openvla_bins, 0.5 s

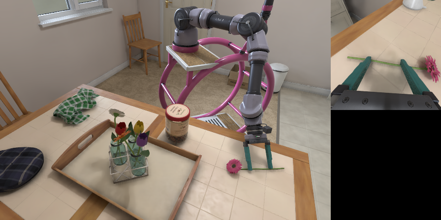R 403 241 789, 7 98 -17, -99 6 -9, 80. Camera 1435, 1 -79 -61

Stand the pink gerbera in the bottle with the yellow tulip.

120 102 107 133 100 117 255
